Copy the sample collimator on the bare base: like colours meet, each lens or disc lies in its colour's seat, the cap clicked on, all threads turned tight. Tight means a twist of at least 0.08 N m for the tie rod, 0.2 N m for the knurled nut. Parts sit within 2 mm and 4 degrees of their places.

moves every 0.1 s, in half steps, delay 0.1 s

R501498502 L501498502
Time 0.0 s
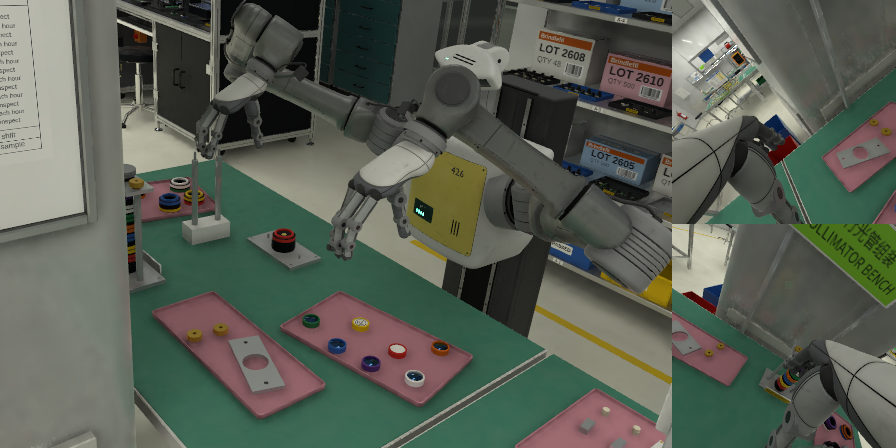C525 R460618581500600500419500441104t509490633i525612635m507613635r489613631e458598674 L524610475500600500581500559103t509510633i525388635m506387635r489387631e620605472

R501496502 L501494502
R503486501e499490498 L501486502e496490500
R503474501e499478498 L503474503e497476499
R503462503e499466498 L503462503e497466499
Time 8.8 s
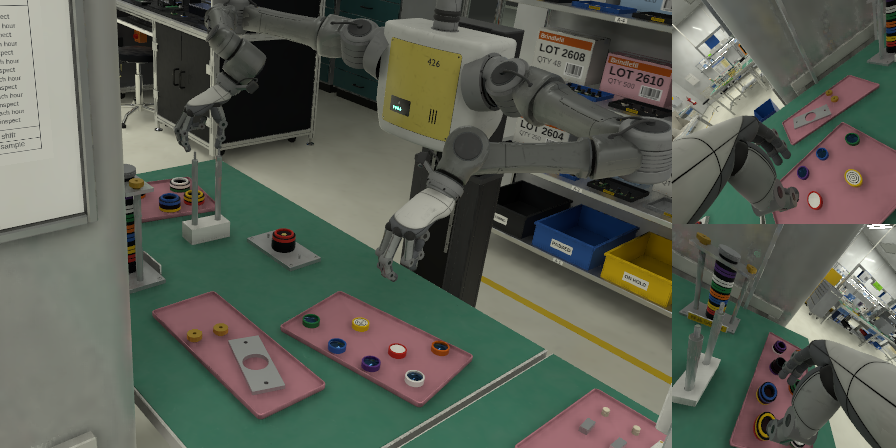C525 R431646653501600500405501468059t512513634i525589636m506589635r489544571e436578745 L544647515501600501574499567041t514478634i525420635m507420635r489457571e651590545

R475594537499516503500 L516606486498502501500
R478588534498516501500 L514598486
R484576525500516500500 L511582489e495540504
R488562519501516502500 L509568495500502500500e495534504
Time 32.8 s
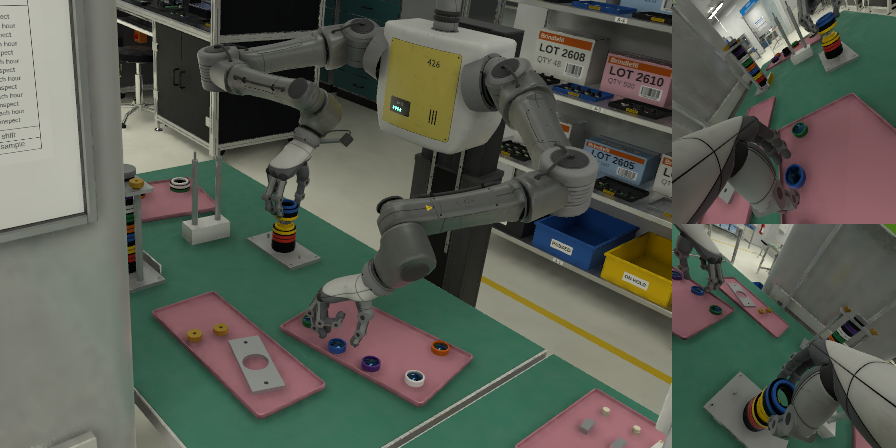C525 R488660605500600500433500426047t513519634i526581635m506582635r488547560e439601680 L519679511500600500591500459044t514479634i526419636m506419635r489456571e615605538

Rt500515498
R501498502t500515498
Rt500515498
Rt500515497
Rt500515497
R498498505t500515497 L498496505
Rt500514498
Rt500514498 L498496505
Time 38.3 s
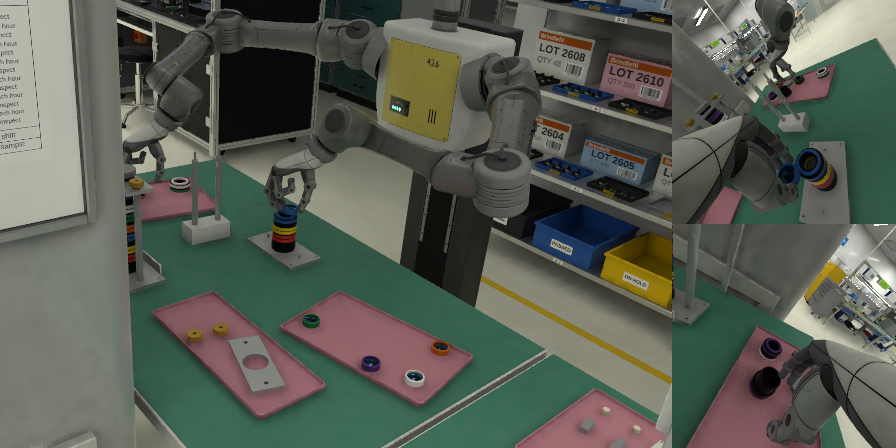C525 R392669649500600501406501466060t512513634i526589635m506589635r489543571e434590739 L489655599500600500598500481026t515473634i526430636m507429635r489453560e587611543

R391514489499514503500 L496514525502494499500t501486496
R396512490500514504500 L501510508t501486496
R403512491499514503500 Lt501485497
R418510492499512503500 Lt501485497
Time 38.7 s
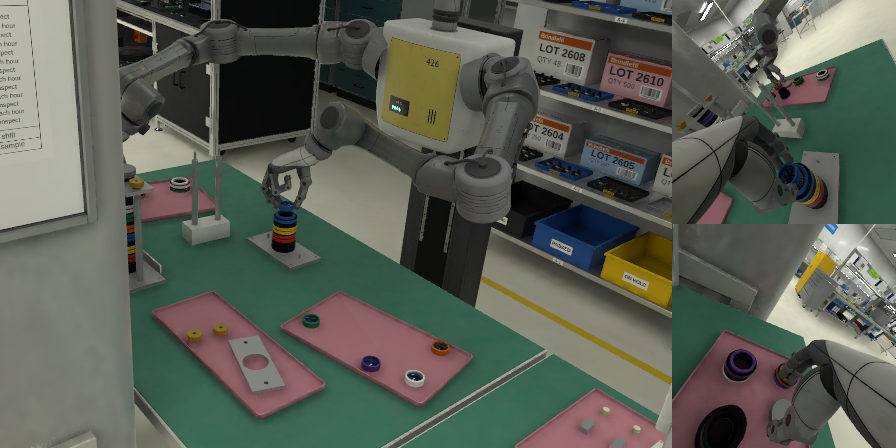C525 R368673647501600500403501475060t512513634i526589635m506589635r489543571e432596728 L487657605500600500599500485026t515473634i526430636m507429635r489453560e582615546

R433508493499512503500 Lt501485497
R454504491499512503500 Lt501485496
R471502492501508502500 Lt501485496
R489498493501504502500 Lt501485496
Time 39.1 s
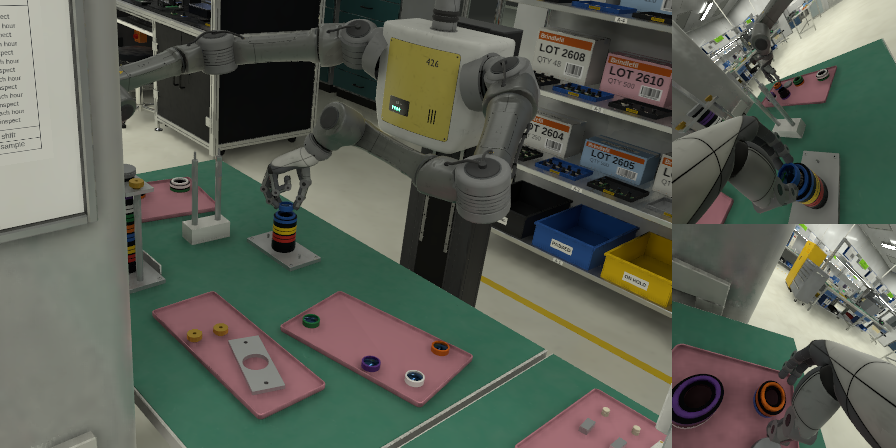C525 R353675647501600500401501484060t512513634i526589635m506589635r489543571e432600717 L487657605500600500599500485026t515473634i526430636m507429635r489453560e582615546

Lt501486496
Lt501486496
R506498498 Lt501485497
Lt501485497
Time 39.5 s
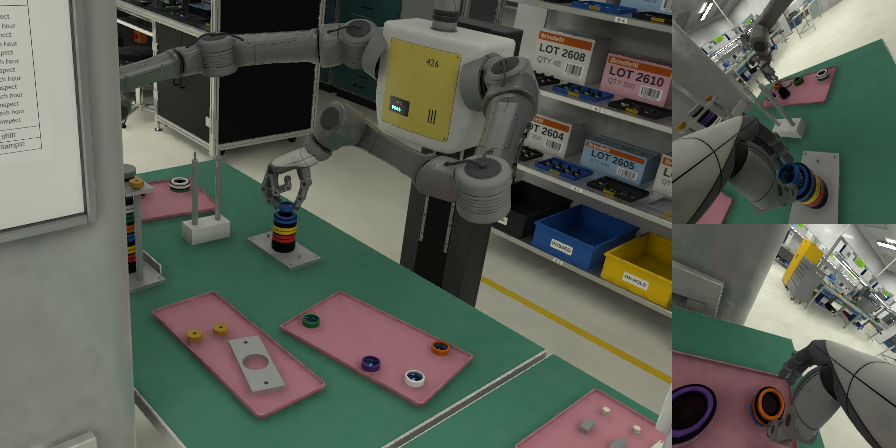C525 R351675646500600500401500486060t512513634i526589635m506589635r489543571e432601714 L488657605500600500599500485026t515473634i526430636m507429635r489453560e582615546

R504498499 Lt501485497
Lt501485496
Lt501485496
Lt501485496
Lt501486496
R504496499 Lt501486496
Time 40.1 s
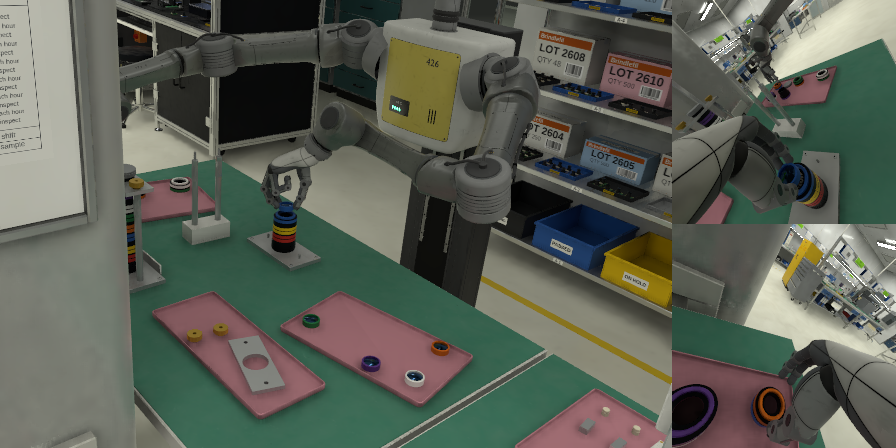C525 R351675646500600500401500486060t512513634i526589635m506589635r489543571e432601714 L488657605500600500599500485026t515472634i526430636m507429635r489453560e582615546

R506494498 L506500498t501486497
Lt501485497
R506496500 Lt501485497
Lt501485497
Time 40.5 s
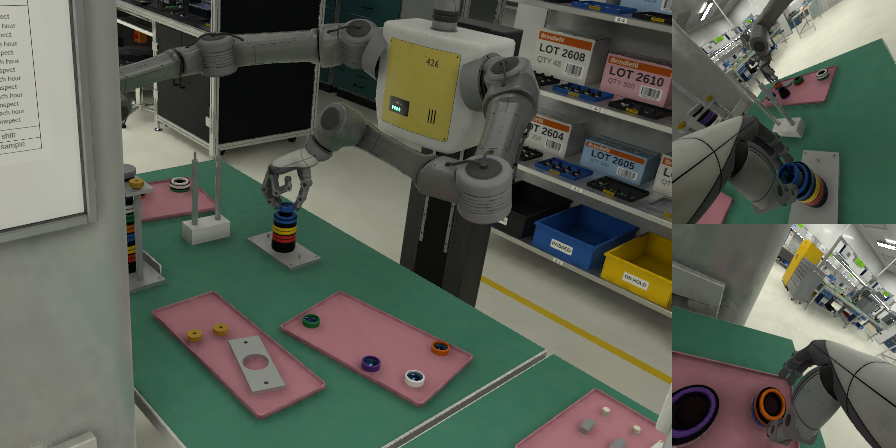C525 R351675646500600500401500486060t512513634i526589635m506589635r489543571e432601714 L488657605500600500599500485027t515473634i526430636m507429635r489453560e582615545

Lt501485496
R503502501 L502502499t501485496
R506518500t500505500i499497500m500497500 L501510502t501485496
R508530499t500502500i500498500m500499500 L500516504t501486496e497506503
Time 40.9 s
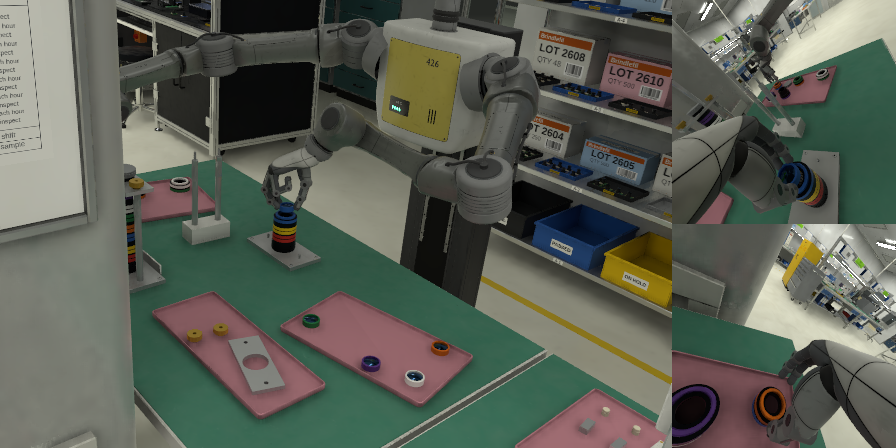C525 R351675646500600500401500486060t512513634i526589635m506589635r489543571e432601714 L488657605500600500599500485026t515473634i526430636m507429635r489453560e582615545

R506528500t500505499i500497500m500497499 L501514502t501486496
R504516500t500499500i500501500m501500500 L502508499t501485497
Ri500501500 L503502501t501485497
R504498500i500501500m500501500 L503498501t501485497
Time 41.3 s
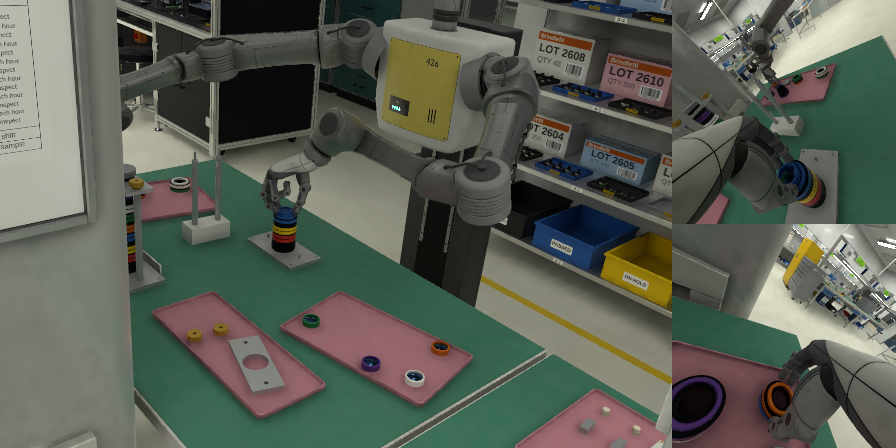C525 R352681646500600500401500486054t513517634i526586635m507586635r489543571e433604712 L487660605500600501599500485026t515473634i526430636m507429635r489453560e582616546

Lt501485497
Lt501485497
Lt501485496
Lt501485496
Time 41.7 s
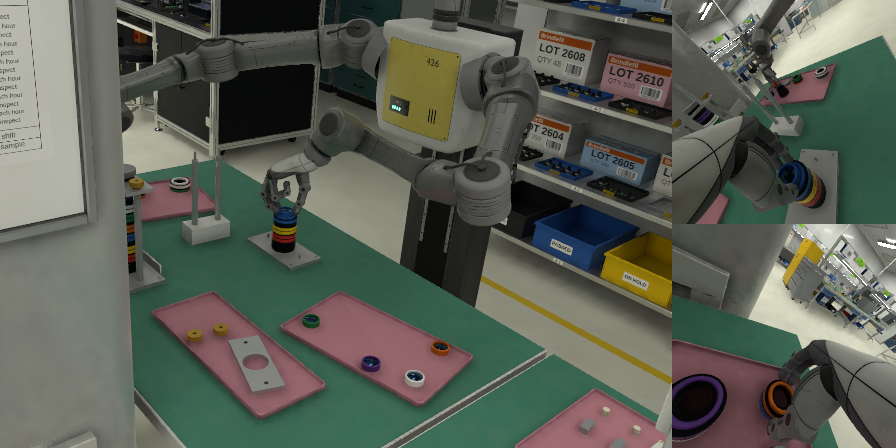C525 R352681646500600500401500486056t513515634i526587635m507587635r489543571e433604712 L487660605500600500599500485026t515473634i526430636m507429635r489453560e582617546

Rt500503500i500498500m500498500 Lt500490498i499505499m500504499
R504498500t501505500i500495500m500495500 Lt500498500i500501500m500501500
R504500500t501505500i500495500 L504496500t500501500i500499500m500499500
Rt501504500i500495500m500496500
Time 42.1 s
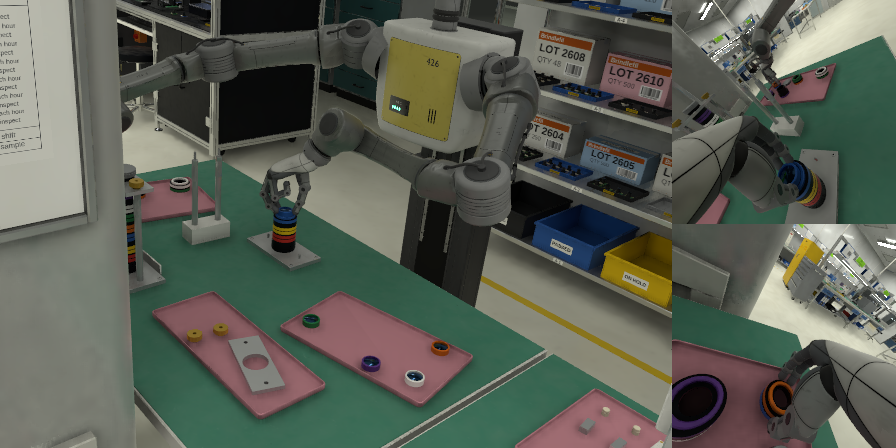C525 R352681646500600500401500486052t513517634i526585635m507585635r489543571e433604712 L487660605500600500599500485028t515473634i526430636m507429636r489453560e582616546

Rt500499500i500495500m500501500 Lt500501500i500499500m500499500
Rt500503500i500499500m500499500 Li500499500m500499500
Rt501509499i499498500m500496500r500500498 L502494499t499503500i500496500m500496500
Rt501516497i499496499m500493498r500500497 L504480499t499506499i500491499m500493499r500502504
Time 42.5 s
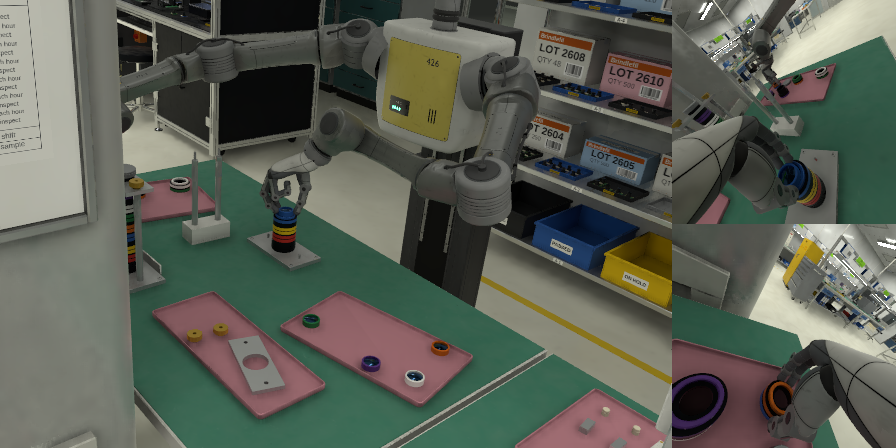C525 R352682646500600500401500486050t513517634i526581635m507584635r489543571e433604712 L487660605500600500599500485031t514475634i526428636m507427636r489453560e582616546

Rt501515497i499494499r500500497 L511468489m500493499r500503507
Rt501515498i499492499m500492498r500500497 L529466470498502501500t500502500m500496500r500503507
R504492500t501514498r500500497 L551474447r500501506
R506476500501498502500t501514498r500500497 L568494430500502500500r500500504
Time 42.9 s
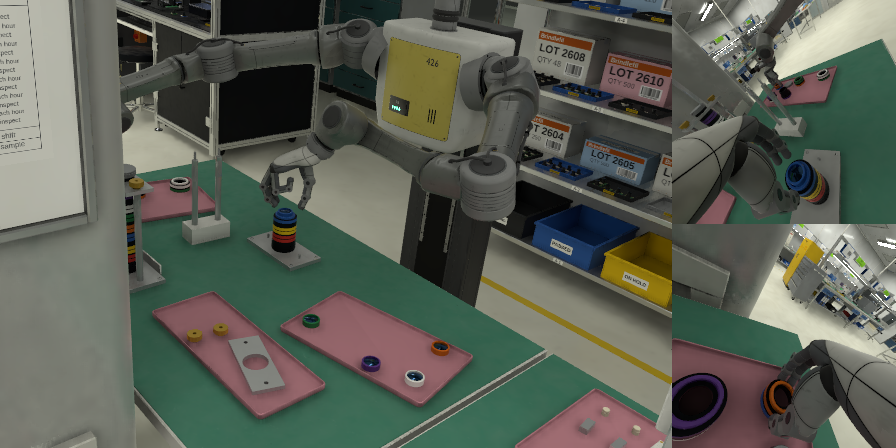C525 R352682646500600500401500486047t514520634i525582635m507583635r489544568e433604712 L490655603500600500599500484044t514480634i526420635m507420635r489456567e585612544

R515460499501496502500t501515498r500501497 L575512421502504499500r500500503
R534446500500492500500t501515498r500501497 L578522418
R558444502500490500500t501515498r500501497 L576524418500502500500
R584450503500488500500t501515498r500501497 L577524420e603466496
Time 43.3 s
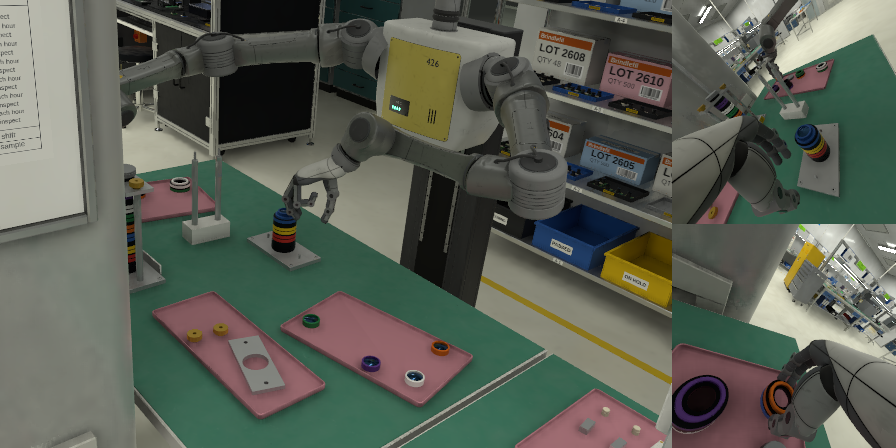C525 R355676645500600500401500483047t513519634i525581635m507583635r489544564e432600717 L504657587500600500598500482044t514480634i526419635m507420635r489456571e607608539

R601460503499488498500t501515498 L576524418500502500500
R610466502499488498500t501515498r500501499 L576524416500504500500
R610470502499488498500t501515497r500501499 L576524416
R610474502501486497500t500515497i500493499 L576526418
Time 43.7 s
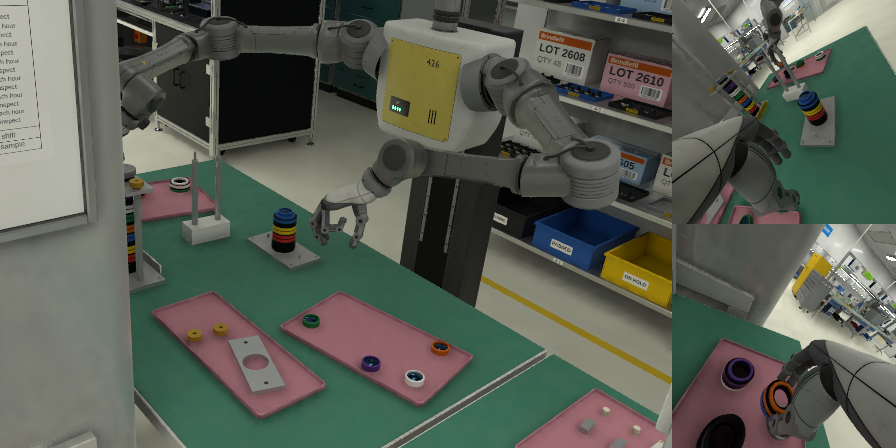C525 R374667646499600500403499475047t513519634i525581635m507583635r489545561e432592731 L519662569499600500598501480044t514480634i526419635m507420635r489456571e629600539

R610474502501486497500t500515497 L576526418499502498500
R610474502501488497500t500515498 L575524421
R610474502501488497500t500515498 L576524418500502500500
R611474501501488497500t500515498 L574524419500502500500
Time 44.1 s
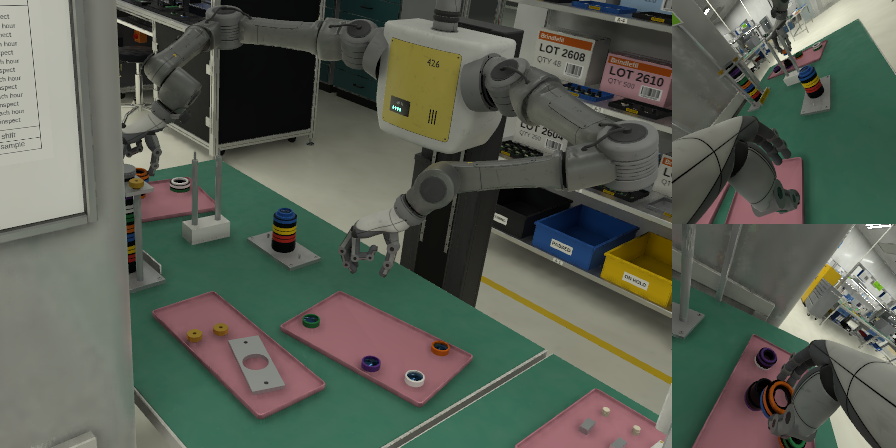C525 R396662646499600500406499466046t513520634i526581635m507583635r489546560e434586739 L535667552500600500598500479044t514480634i526419635m507420635r489456571e644591542

R610472502499488498500t500515498 L574524419
R610472502499488498500t500515497 L576524418499504498500
R610474502501488497500t500515497 L575524421
R609474500501488497500t500515497 L568522425
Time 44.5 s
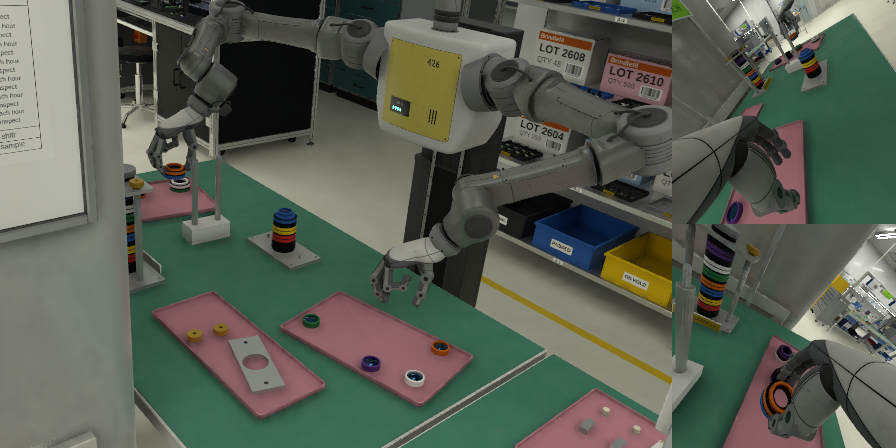C525 R419657646499600499409499458047t513519634i526581635m507583635r489546560e435583742 L551673535500600501597501477044t514480634i526419635m507420635r489456571e652585546

R609474500501488497500t500515498 L562520432499502498500e508500505
R610474502502486499500t500515498 L552516444498504501500e503502501
R609474500502486499500t500515498 L542512457
R609476494499488498500t500515497 L529508470499502498500
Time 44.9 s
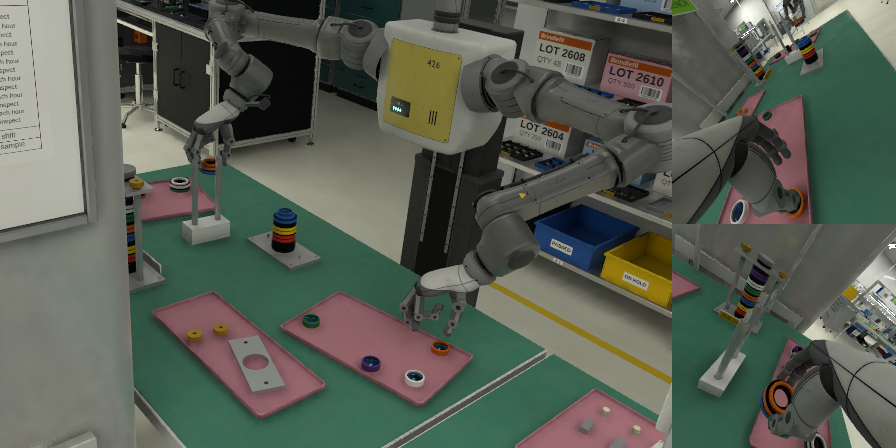C525 R441652646499600500413499450046t513519634i526581635m507583635r489546560e434582740 L564677520499600501597501475044t514480634i526419635m507420635r489456571e655584547

R607478484499488498500t500515497 L517504483
R603482468501488497500t500515497 L508500493
R595486452502488499500t500515498e489520378
R586492434502488499500t500515498e495520365
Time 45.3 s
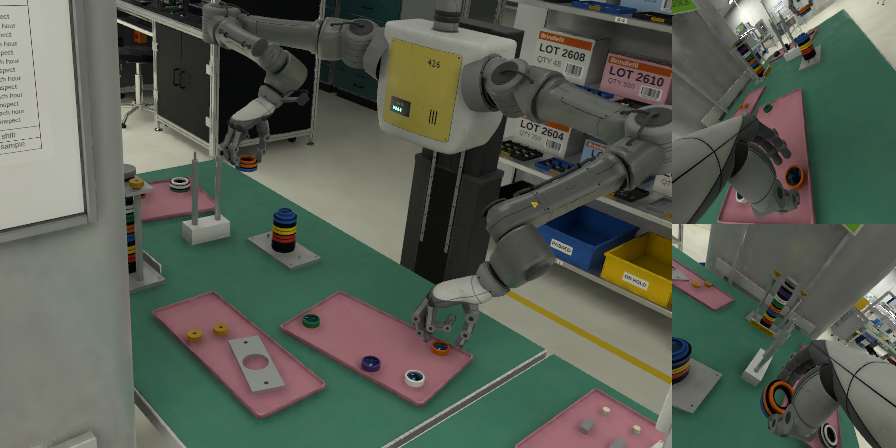C525 R463647643499600499418499443046t513520634i526581635m507583635r489546560e431584726 L568679516500600501597500474044t514480634i526419635m507420635r489456571e655585547

R575496421500488500500t500515498
R561500411499488498500t500515497
R549504407499486498500t500515497
R539508411499486498500t500515497
